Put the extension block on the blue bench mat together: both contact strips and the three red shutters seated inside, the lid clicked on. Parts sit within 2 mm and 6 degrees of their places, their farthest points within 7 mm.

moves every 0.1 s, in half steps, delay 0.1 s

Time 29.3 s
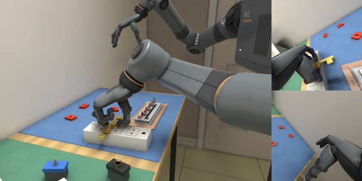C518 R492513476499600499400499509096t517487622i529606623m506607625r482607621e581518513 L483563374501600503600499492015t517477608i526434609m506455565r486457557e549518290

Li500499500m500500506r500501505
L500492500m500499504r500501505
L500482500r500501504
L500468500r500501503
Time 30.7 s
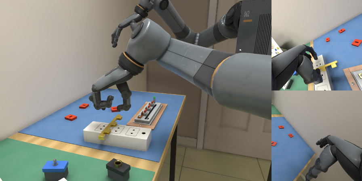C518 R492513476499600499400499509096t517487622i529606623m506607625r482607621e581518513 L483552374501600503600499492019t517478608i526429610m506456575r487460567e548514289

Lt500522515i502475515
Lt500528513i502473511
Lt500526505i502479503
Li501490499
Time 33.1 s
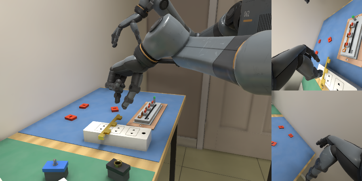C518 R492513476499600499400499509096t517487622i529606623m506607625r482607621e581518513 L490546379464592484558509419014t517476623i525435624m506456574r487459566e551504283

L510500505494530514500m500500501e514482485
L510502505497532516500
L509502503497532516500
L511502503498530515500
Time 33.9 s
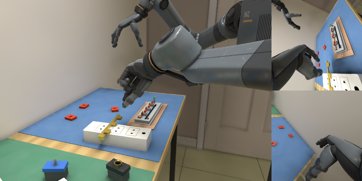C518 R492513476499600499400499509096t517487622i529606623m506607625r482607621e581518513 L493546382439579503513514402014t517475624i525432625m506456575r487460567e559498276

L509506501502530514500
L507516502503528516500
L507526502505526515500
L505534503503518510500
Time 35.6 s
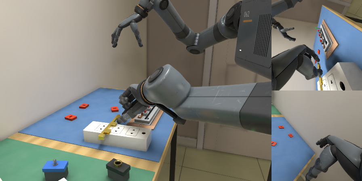C518 R492513476499600499400499509096t517487622i529606623m506607625r482607621e581518513 L490560385432571520488516402014t517475624i525432625m506456575r487460567e560508278

hold
hold
L500500500t500494500i500505500
L498502501498498501500
Li500505500
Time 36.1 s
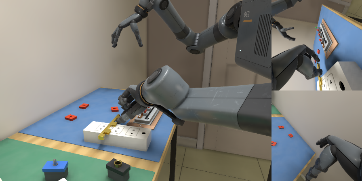C518 R492513476499600499400499509096t517487622i529606623m506607625r482607621e581518513 L489560386432571519489516402009t517471624i525435625m506456575r487460567e560508278

Lt500495500i500506500
Lt500495500i500505500
Lt500499499i500502499
Lt501494498i500506498m500500499r500500499
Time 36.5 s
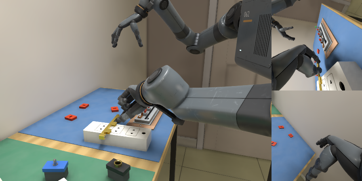C518 R492513476499600499400499509096t517487622i529606623m506607625r482607621e581518513 L489561386432571519489515402005t517469624i525438626m506456575r487460567e560508278

Lt501489496i499511496m500500497r500500497
Lt501486496i499513495
L500498500m500500497r500500497
L500486500t502487496m500500497r500500497
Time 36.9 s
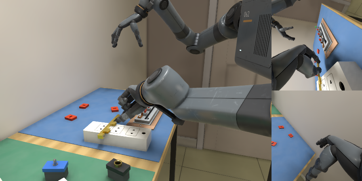C518 R492513476499600499400499509096t517487622i529606623m506607625r482607621e581518513 L489561386432571519489515402003t516468623i525440625m506456572r487460564e560508278

L500472500t503487496m500500497r500500497
L498456501499496496500m500500497r500500497
L494448502498490492500
L489458504496482489500m500500497r500499497
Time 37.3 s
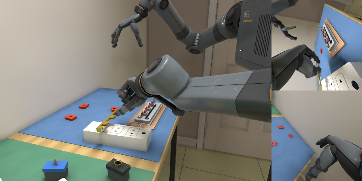C518 R492513476499600499400499509096t517487622i529606623m506607625r482607621e581518513 L489552386433573516493515401003t516468623i525440624m506456569r487460560e558502278

L483478505497476482500
L481490506496474480500
L480496504496474480500t504487496m500500497r500499499
L480496504498472480500
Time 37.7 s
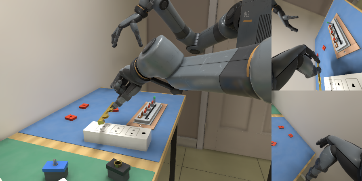C518 R492514476499600499400499509096t517487622i529606623m506607625r482607621e581518513 L485550386443582502513512402003t516468623i525440624m506456566r487459558e552501281

L480496504500472479500
L480498504502472480500m500499499r500499499
L480498504502472480500
L480498502502472480500
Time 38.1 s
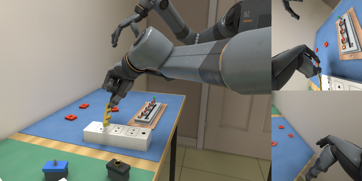C518 R492513476499600499400499509096t517487622i529606623m506607625r482607621e581518513 L481550387457590492535509407004t517468623i525440624m506455564r486458557e546502286

L480496502504472480500
L480498502505470482500e475496522
L480498502507470481500e477496522
L480498502507472481500e481504520
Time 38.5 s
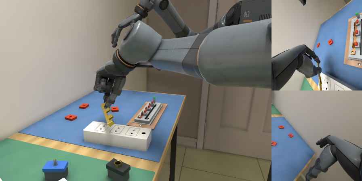C518 R492513476499600499400499509096t517487622i529606623m506607625r482607621e581518513 L477550387472595488556506417004t517468623i525440624m506455564r486457557e541502291

L480498502509472482500
L479498500509470482500
L479498500509470482500
L479498500512470484500
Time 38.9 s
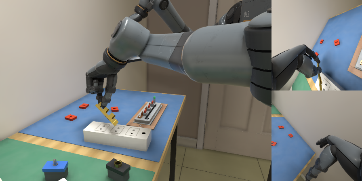C518 R492513476499600499400499509096t517487622i529606623m506607625r482607621e581518513 L473549387488599490573502432004t517468623i525440624m506455564r486457557e538504295

L481500500512470486500
L481500500514470485500
L481498500515470487500
L480498498515470487500
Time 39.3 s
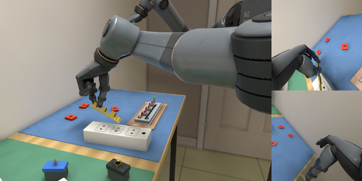C518 R492513476499600499400499509096t517487622i529606623m506607625r482607621e581518513 L469549388501600500587499450004t517468623i525440624m506455564r486457557e536506297

L480500498515470487500
L481500500517470488500
L481500500518470490500
L482500497518470490500
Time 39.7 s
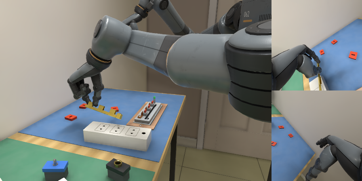C518 R492513476499600499400499509096t517487622i529606623m506607625r482607621e581518513 L465550388508599513595496470004t516468623i525440624m506455564r486457557e536509299

L482500497519470492500e503508501
L485500498519468492500
L485500498519468494500
L483500499520468496500
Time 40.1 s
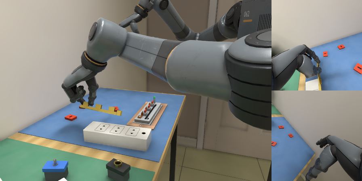C518 R492513476499600499400499509096t517487622i529606623m506607625r482607621e581518513 L462549388509595529599493493004t516468623i525440624m506455564r486457557e537511300

L482500497520468496500
L484502497520468496500
L485500498520468498500
L485502500521468500500
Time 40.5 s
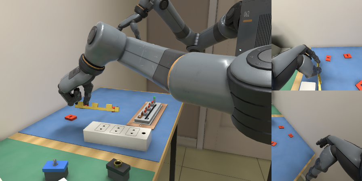C518 R492513476499600499400499509096t517487622i529606623m506607625r482607621e581518513 L458550388503590545598489515004t516468623i525440624m506455564r486457557e539516300

L485504498519468500500
L487510498520468502500
L487516500520470502500
L490530501515476502500e513528508
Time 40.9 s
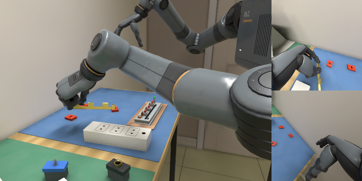C518 R492513476499600499400499509096t517487622i529606623m506607625r482607621e581518513 L454551388490582556592487536004t516467623i525440624m506455564r486457557e541523302

L494544500509484503500e513526508
L497548499505492503500e513524507
L500540500e508518506
L500524500e503508503
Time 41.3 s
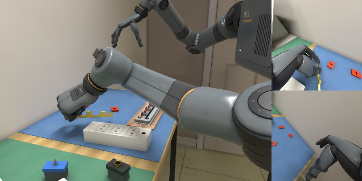C518 R492514476499600499400499509096t517487622i529606623m506607625r482607621e581518513 L453560388485579559590486542004t516467623i525440624m506455564r486457557e544528303

hold
hold
hold
L500506500501500496500
